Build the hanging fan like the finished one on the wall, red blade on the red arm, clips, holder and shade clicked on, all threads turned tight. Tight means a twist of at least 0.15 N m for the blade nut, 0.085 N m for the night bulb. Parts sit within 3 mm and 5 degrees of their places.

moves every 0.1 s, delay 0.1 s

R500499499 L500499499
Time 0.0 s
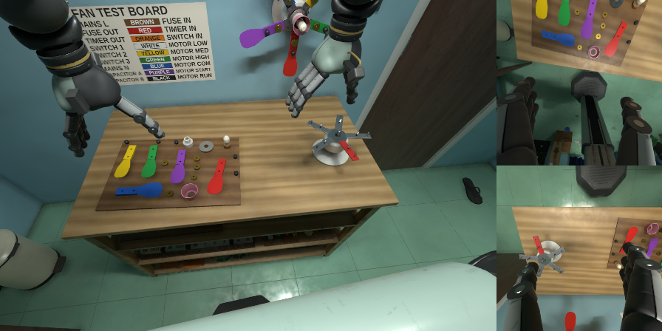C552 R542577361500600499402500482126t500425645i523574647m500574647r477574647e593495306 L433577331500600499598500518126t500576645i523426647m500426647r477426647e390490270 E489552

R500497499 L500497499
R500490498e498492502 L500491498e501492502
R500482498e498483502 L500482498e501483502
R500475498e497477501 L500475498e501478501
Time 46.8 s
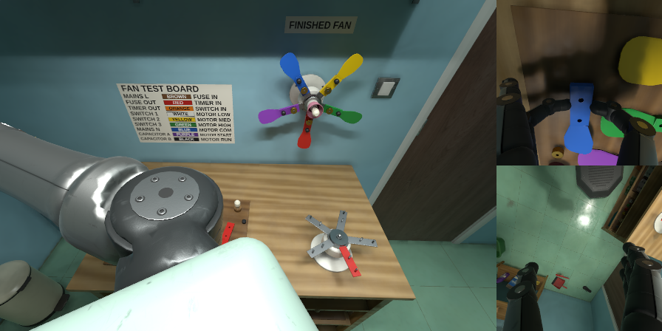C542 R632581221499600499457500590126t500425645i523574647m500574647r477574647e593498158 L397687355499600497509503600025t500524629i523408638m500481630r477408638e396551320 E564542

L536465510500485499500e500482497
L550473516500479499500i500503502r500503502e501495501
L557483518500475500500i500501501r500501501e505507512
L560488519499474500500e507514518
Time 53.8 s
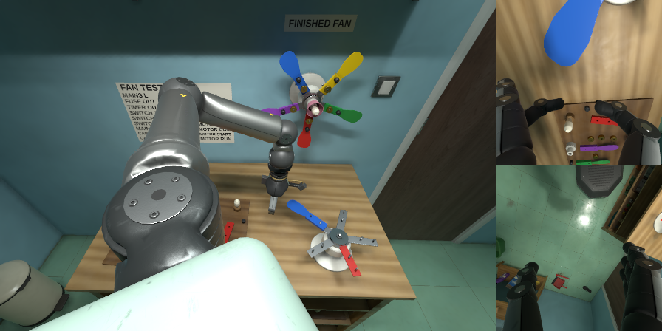C542 R631580221499600499457500590126t500425645i523574647m500574647r477574647e592497158 L518661379498600502478501402042t500531628i523403634m500471631r477403634e458554371 E564542

L436505516500474500500i500496496r500496496
L436505514500474500500i500496496r500496496e455502478
L435506512500474500500e454504475
L437507510501475500500e459506474
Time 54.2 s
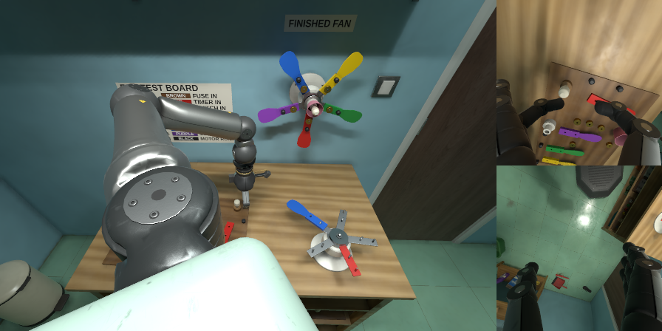C542 R631580221499600499457500590126t500425645i523574647m500574647r477574647e592497158 L490663387498600501518501402042t500531629i523399630m500471631r477399630e435554363 E564542

L434508508501474500500e460513470
L434509505501474500500e460522464
L436510501500475500500e466524464
L435511500500475500500e471519465
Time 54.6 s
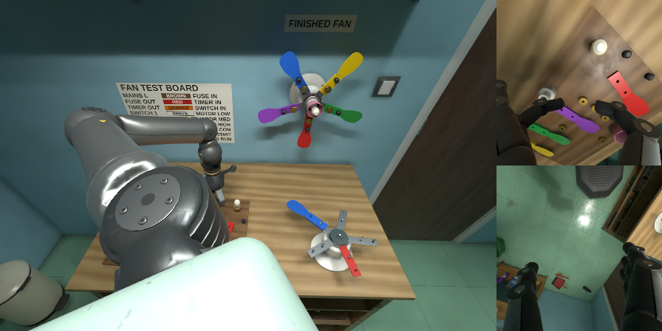C542 R631580221499600499457500590126t500425645i523574647m500574647r477574647e592498158 L462667391497600501554502416042t500531629i523398629m500471631r477398629e417561349 E564542

L436511502501476500500e476513468
L435510502501477500500e482509474
L435510502500478500500e486505478
L436510502501479500500e490505483
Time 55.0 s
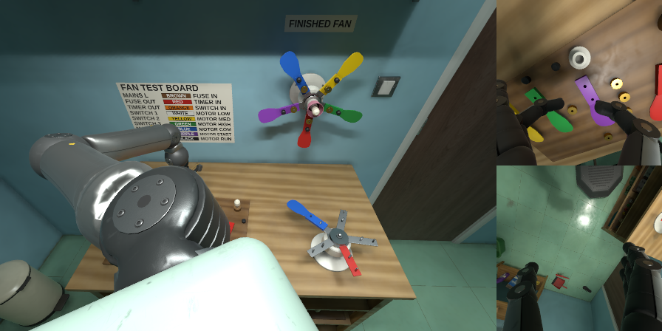C542 R632580221499600499457500590126t500425645i523574647m500574647r477574647e592498158 L434672392498600500580502440042t500531629i523398629m500471631r477398629e406567335 E564542

L434509503501479501500e493509485
L436509502501480501500e497515489
L441509501501482500500e500515494
L448509501501485500500e504516499
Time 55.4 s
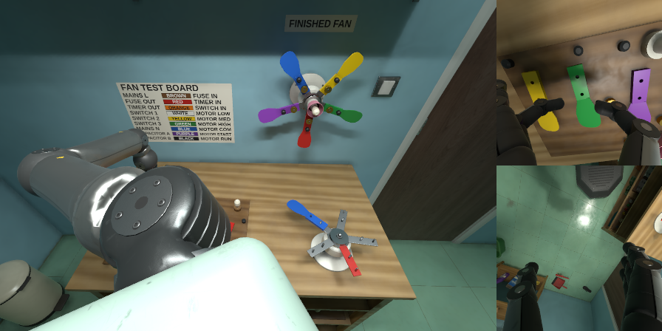C542 R632580221499600499457500590126t500425645i523574647m500574647r477574647e592498158 L406676394498600500595502468042t500531629i523398629m500471631r477398629e403571329 E564542

L457510501501488501500e507518504
L468511501500491501500e510516506
L480511501500494501500e510513507
L491510500e508511504
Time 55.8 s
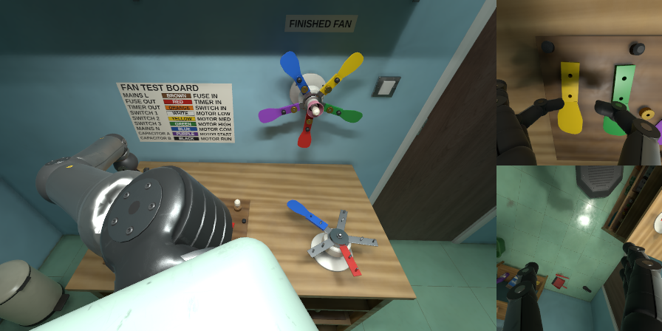C542 R632580221499600499457500590126t500425645i523574647m500574647r477574647e593498158 L389681395498600500599502485042t500531629i523398629m500471631r477398629e406578330 E564542

L497506499
hold
hold
hold
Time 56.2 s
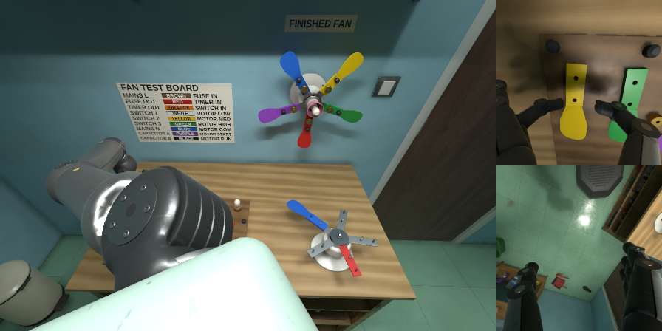C542 R632580221499600499457500590126t500425645i523574647m500574647r477574647e593498158 L388684395497600500599503486042t500531629i523398629m500471631r477398629e408581331 E564542

hold
L498500501
L497501502
L496500503
